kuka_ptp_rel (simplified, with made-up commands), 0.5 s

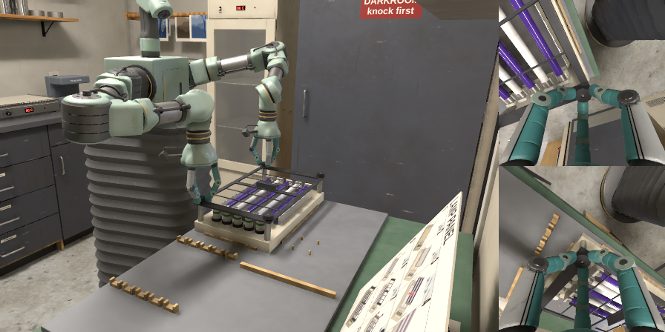R joints 82 74 -86 140 -133 109 132, 322 -323 963, 4 -3 -100, 17 98 -2, 18, tips 0 -17 146, 16 9 146, -12 10 146. L joints 106 16 -115 111 -104 77 -122, 424 37 963, -1 0 -100, -99 17 1, 18, tips 0 20 146, 11 -11 145, -14 -6 146. Torso joints 401. Base. Camera 675 -1228 1359, -23 93 -30, 97 24 2

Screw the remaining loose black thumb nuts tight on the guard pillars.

R: PTP_REL {A1 -1.35, A2 -0.52, A3 1.41, A4 -0.15, A5 -0.40, A6 0.70, A7 7.20}
R: GRIP(21.1)
R: SET_middle({middle_x -2.2, middle_y -1.9, middle_z -0.3})
L: PTP_REL {A1 0.00, A2 -0.04, A3 -0.60, A4 -0.07, A5 0.25, A6 -0.76, A7 -7.81}
L: GRIP(21.6)
L: SET_thumb({thumb_x -1.0, thumb_y -0.5, thumb_z 0.1})
L: SET_index({index_x 1.4, index_y 0.2, index_z 0.9})
L: SET_middle({middle_x 1.5, middle_y -2.5, middle_z 0.8})
